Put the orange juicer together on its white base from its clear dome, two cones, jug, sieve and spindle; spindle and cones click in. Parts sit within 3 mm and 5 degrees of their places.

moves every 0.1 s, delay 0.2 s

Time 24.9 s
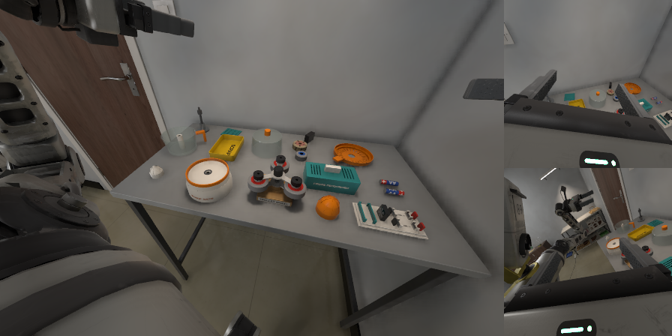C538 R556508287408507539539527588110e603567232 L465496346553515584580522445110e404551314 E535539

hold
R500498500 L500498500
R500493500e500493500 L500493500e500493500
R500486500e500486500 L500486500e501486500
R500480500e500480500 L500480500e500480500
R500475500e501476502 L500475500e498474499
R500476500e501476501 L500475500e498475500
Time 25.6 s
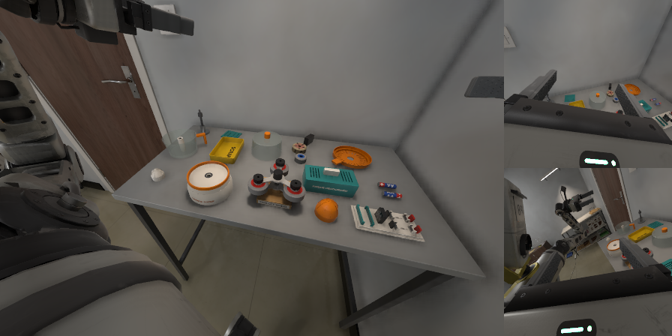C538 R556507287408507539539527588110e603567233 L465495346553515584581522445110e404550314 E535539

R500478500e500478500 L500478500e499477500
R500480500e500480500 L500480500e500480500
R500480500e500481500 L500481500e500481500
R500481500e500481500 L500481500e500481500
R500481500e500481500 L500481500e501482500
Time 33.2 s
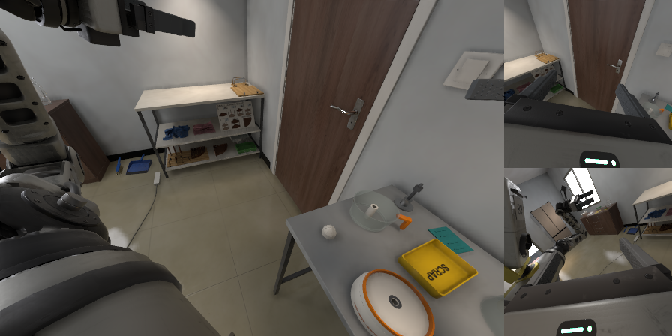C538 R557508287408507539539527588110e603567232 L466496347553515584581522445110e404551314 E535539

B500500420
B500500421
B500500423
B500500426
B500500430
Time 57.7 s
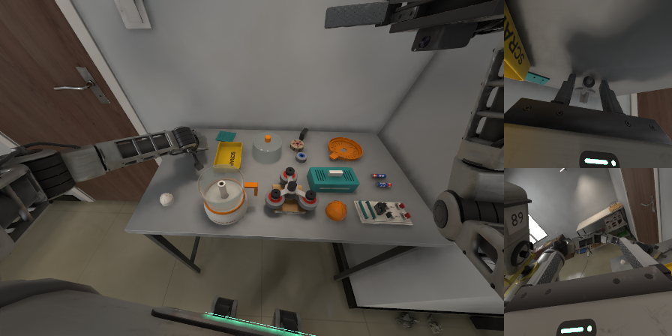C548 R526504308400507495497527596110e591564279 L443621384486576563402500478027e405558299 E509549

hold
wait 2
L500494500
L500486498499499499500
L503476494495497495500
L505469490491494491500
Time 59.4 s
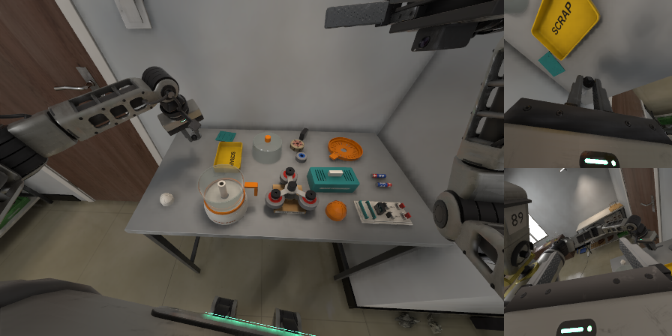C548 R526504308400507495497527596110e591564279 L452591366507596527417521447019e399546299 E509549

L512483480489492489500
L512484480488492489500
L512484480488492489500
L513484480489492488500
L513484479489492488500
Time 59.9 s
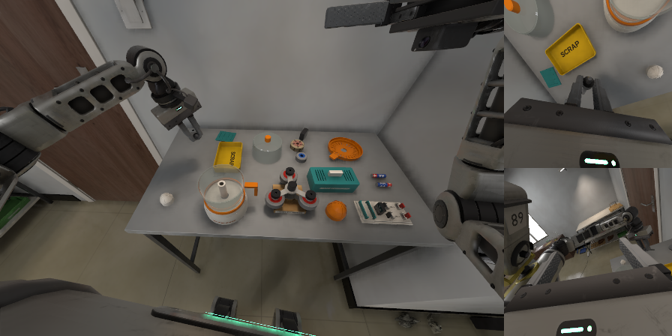C548 R526504308400507495497527596110e591564279 L459582355525597507431523431019e398544298 E509549

L513484478488492489500
L514484478488492489500
L515484478489492489500
L515484477489492488500
L515484475488493488500
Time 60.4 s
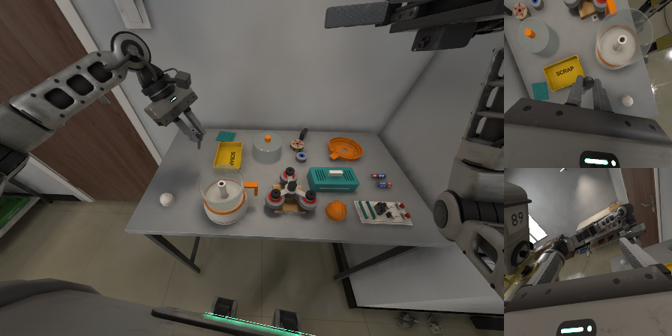C548 R526504308400507495497527596110e591564279 L466573343545589492448519417019e395545295 E509549

L516484474488493489500
L517484473489492489500
L519485470489492489500
L518489469489493489500
L514499475492495492500
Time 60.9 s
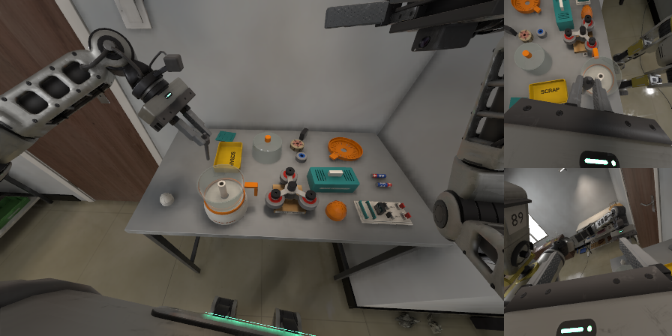C548 R526504308400507495497527596110e591564279 L475564328565574483465509407019e389546290 E509549

L510508483495497495500
L505513492
L501514498
L500509501
hold
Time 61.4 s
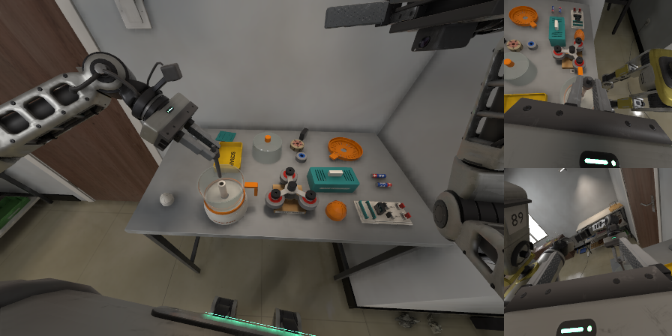C548 R526504308400507495497527596110e591564279 L481566318573565480472502404019e386548285 E509549

L500500500
hold
L500500500
L500505500
L500509500
L500512500
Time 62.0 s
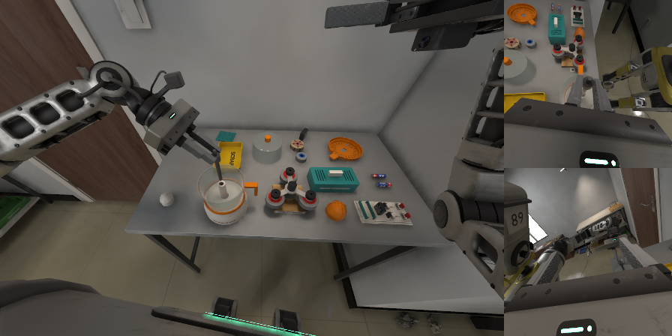C548 R526504308400507495497527596110e591564279 L481568318573565480472502404019e386548284 E509549

L500514501
L500518501
L500522500
L500526500
L499528500
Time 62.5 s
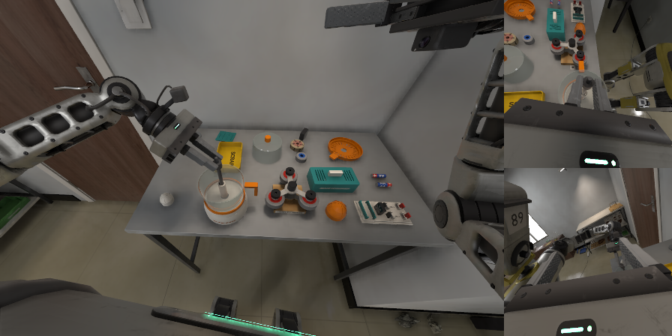C548 R526504308400507495497527596110e591564279 L481576318573565480472502404019e386551283 E509549

L500524500
L500518500
L500513500
L500510500
L500510500
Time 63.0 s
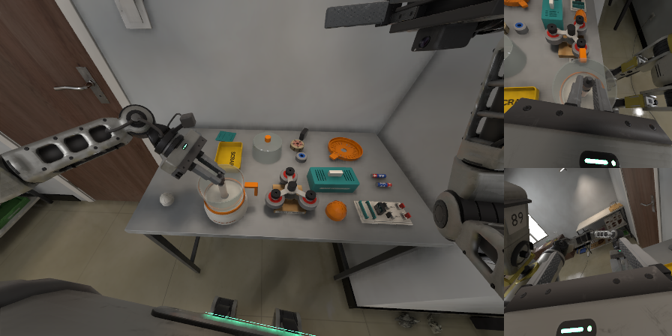C548 R526504308400507495497527596110e591564279 L481589318573565480472502404019e387555281 E509549

L500510500
L500513500
L499516500
L499516500
hold
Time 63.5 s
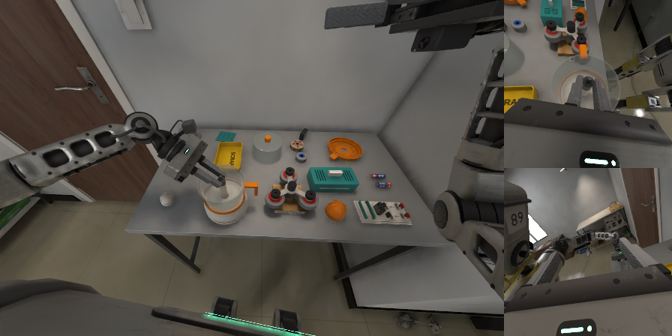C548 R526504308400507495497527596110e591564279 L481591319575563479472502404020e387556281 E509549

hold
L499511500
L499506500
L499502500
L499499500
L499498500
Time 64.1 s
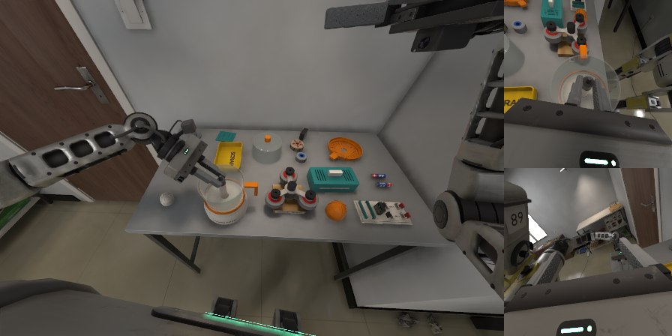C548 R526504308400507495497527596110e591564279 L481591318574563479472502404019e387555281 E509549

hold
L499498501500500500500
hold
L500500500
hold
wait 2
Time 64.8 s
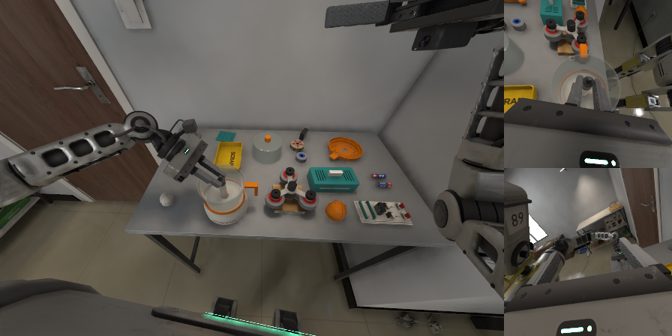C548 R526504308400507495497527596110e591564279 L481591318573565480472502404019e387555281 E509549

L500500500500500500521
hold
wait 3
R504503503499501499500 L498494500500499500500
R509507508499503499500 L496487502500498500500
R518514515497507498500 L490485504498493502500
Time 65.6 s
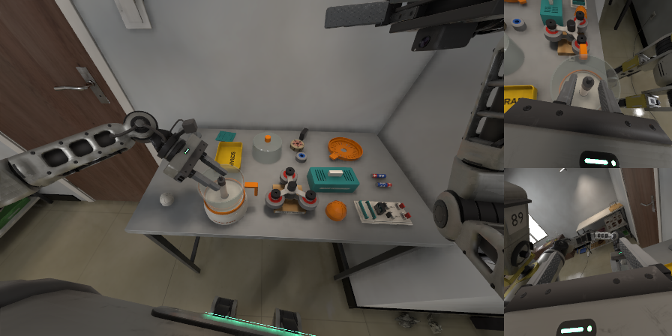C548 R526504308400507495497527596110e592564278 L481590318573565480472501404040e387555281 E509549

R526522523495511496500 L484486506497486504500
R530526527494514494500 L481489507497483504500
R531526527493515493500 L480493507496483504500
R531526527493516493500 L480496506496483505500
R530525526493516493500 L480498505496483505500
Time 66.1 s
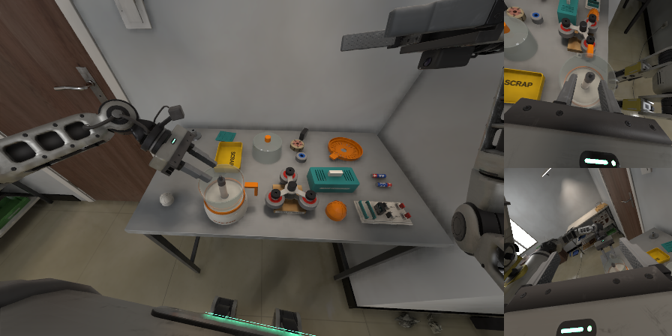C548 R538515319402515513518535592110e600566270 L473583321573568493494497400040e380546275 E509549

R528524524493516494500 L481500505497483504500
R527524523493516494500e510500488 L481501505497483504500
R527524523492516493500 L482501504496483505500
R526523522492516493500 L482502503496483505525
R525523521493516493500 L482503503497483505500
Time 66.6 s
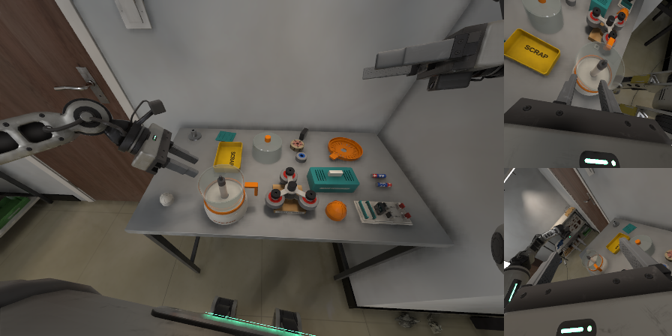C548 R555528333413530538548543577110e607565263 L462583324566575511527491404040e375536267 E509549

R525523520493516493500 L482504503497483505500
R525523519493516494500 L482505502496483504500
R525523519493516494460 L482505502496483504500
R525523518493516493460 L482506501496483505500
R524523518493516493460 L483506501496482505500
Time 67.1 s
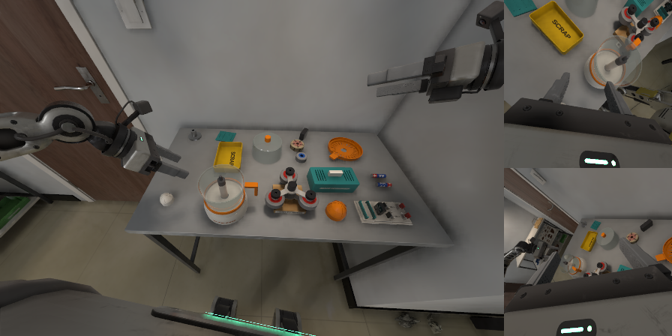C548 R569541344432546557573545551110e611563258 L452585326552581526558488419065e373530261 E509549

R524524517493516493460 L483507501497482505500
R524524517493516493460 L482508500497483505500
R524524516493516494487e498500504 L483510500496483504500
R524525516493516494500 L483511500496483504500
R523527516492516493500 L483512499496482505500
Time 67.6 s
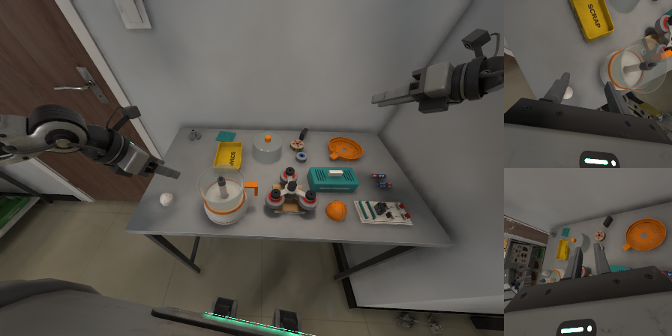C548 R583554353458562567590539520019e612561258 L443588326534587535582491444065e372527259 E509549

R523526515493516493500 L484514498496482505500
R523528514493516493500 L485517499496483505500
R523529514493516493500 L486519499496483505500
R523530514493516493500 L488522498497483504500
R523532513493516493500 L491525498497484504500
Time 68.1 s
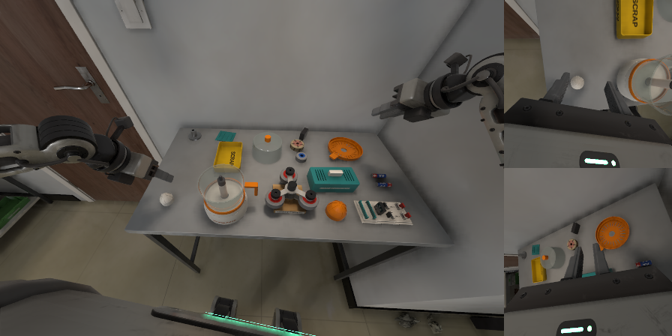C548 R596569362487575565595528486019e610561263 L434596326514592536597496474065e373530261 E509549

R522534512493516494500 L495523499498490503500
R521537511493516494500 L499518500
R519541510493516493500 L500511499
R517545508493516493500 L500503499500500500500
R513547506493515494500e484498516 L500500500
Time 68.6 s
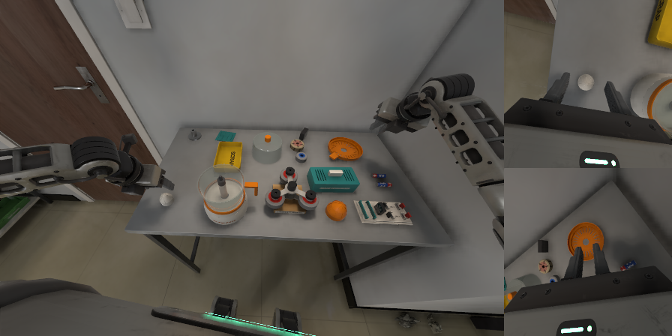C548 R609588368515583553588513454019e603562270 L431608325502594534600500493065e374537264 E509549

R509545503494513495500e487493515
R506534501497508496500e493493509
R502522500
R501511499
hold
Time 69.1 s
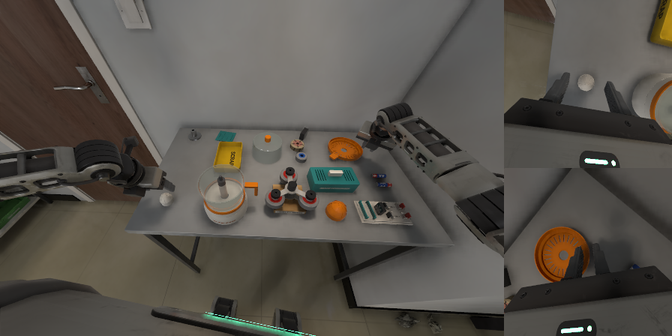C548 R614611371534585540577500436019e597560277 L431608325502594535600500493065e374537264 E509549

R499500500
hold
hold
R500504502
R500508503
R500511503
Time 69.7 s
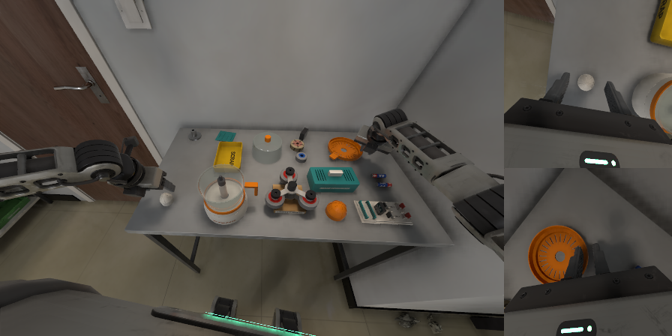C548 R614613371533586540577500436019e596561277 L431608325502594534600500493065e374537264 E509549

R500512501
R500511500
R500508500
hold
R500501500
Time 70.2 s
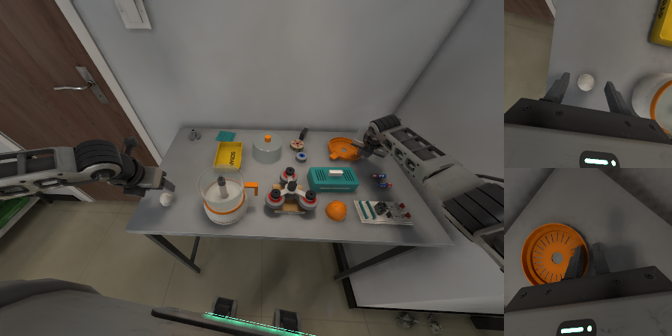C548 R614619372533586540577500436019e594562278 L431608325502594534600500493065e374537264 E509549

R500501500499500501481
hold
R501501500500500500500
hold
hold
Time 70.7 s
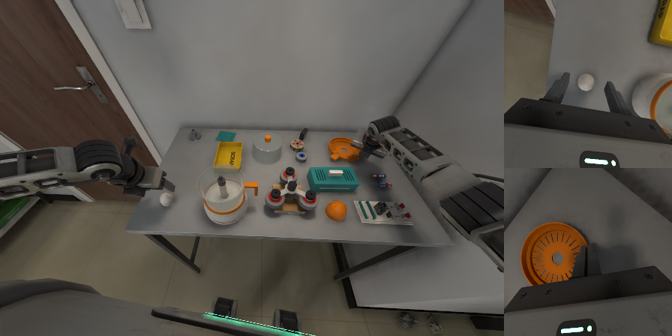C548 R614619372532586539577500436001e594561279 L431608325502594535600500493065e374537264 E509549

hold
R499495499
R496487499500498500500
R486477497500493500500
R475469495500488500500
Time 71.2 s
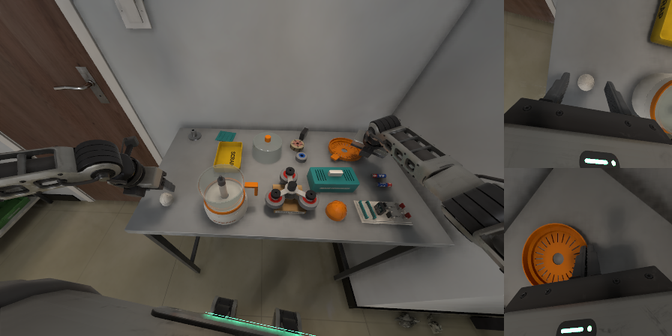C548 R613617371532586540578500437001e595561278 L431608325502594534600500493065e374537264 E509549

R468469493500484500500
R463472492500482500500
R462476492499482500500
R463479492499482500500
R463481492500482501500
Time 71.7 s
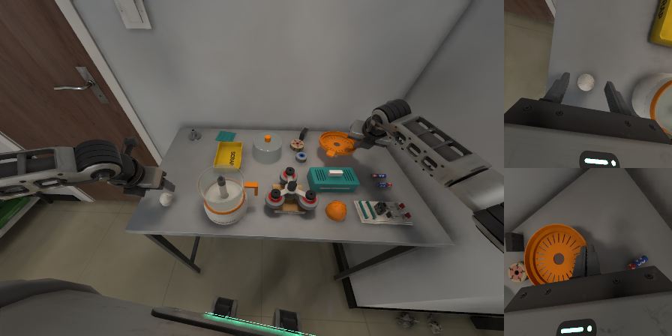C548 R596601368520586547592500462001e603560272 L431608325502594534600500493065e374537264 E509549

R465483492500482501500
R466485492500481500500
R466486492500481500500
R466486492500482501500
R467487492500482501500
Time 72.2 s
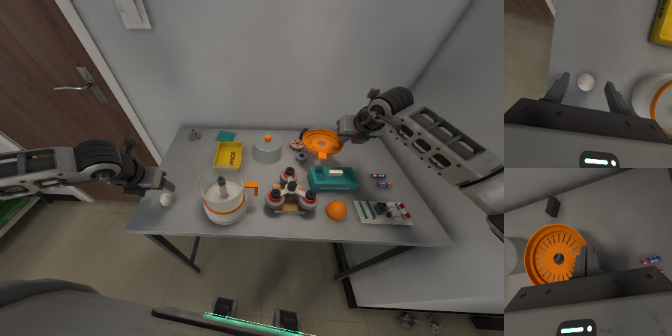C548 R576592363502586551600500497001e605558271 L431608325502594534600500493065e374537264 E509549

R468488492500482500500
R468488492500482500500
R468489491500482501500
R468489491500482501500
R468489491500482500500
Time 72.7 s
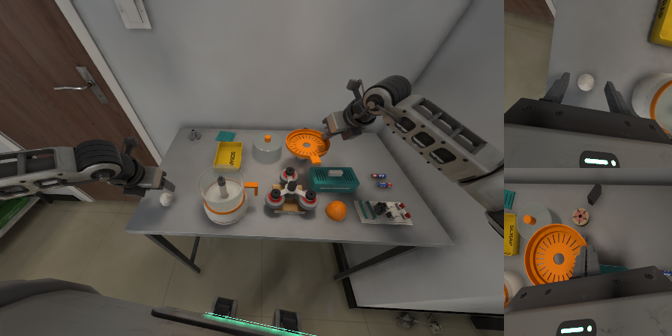C548 R558585359484586549595500531001e604557273 L431608325502594534600500493065e374537264 E509549

R468490491500482500500
R468490491500482500500
R469490491500482500500
R468491490499482501500
R468491490499482501500
